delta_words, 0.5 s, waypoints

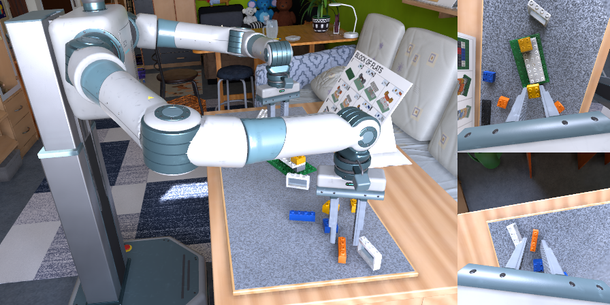R 216 570 657, 0 100 0, -97 0 23, 36. L 126 538 1138, -1 100 1, -93 -1 -38, 30. Base. Camera 630, -3 47 88, 100 6 0

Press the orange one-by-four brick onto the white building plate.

R up 1 away 1 L right 6 down 17 near 27 ccw 5 tipright 1 close 30 B500500500
